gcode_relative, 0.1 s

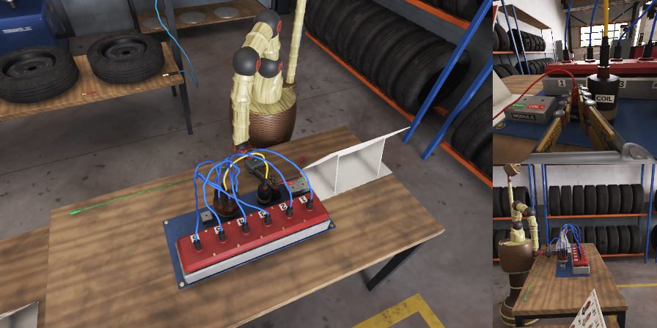R 516 -235 59, 99 9 -9, 9 -100 -1, 11. Base. Camera 1116 -700 1059, -58 31 -75, 46 89 1

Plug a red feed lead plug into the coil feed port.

G91 G1 X0.6 Y-0.6 Z1.8 A0.0 B0.0 C-0.3 S26.6
